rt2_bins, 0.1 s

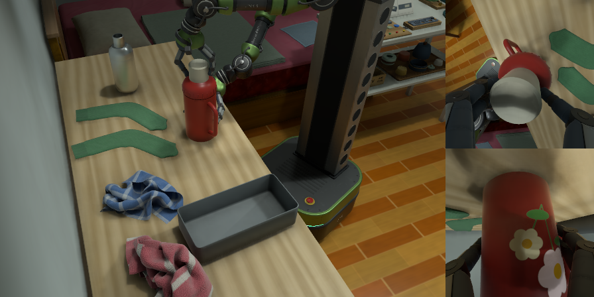R 567 -144 81, 82 29 -50, -33 94 0, 106, tips 0 -61 146, 12 62 147, -12 61 147. L 575 -144 263, -12 15 -98, 63 -75 -19, 63, tips 0 40 145, 12 -40 147, -12 -39 147. Base. Camera 1314 738 959, -52 -53 -67, -72 69 0

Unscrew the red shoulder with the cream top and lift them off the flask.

0 128 128 128 128 128 128 71 128 128 128 128 128 128 128 128 128 128 128 128 128 128 97 110 128 131 128 128 125 128 128 125 128 128 128 128
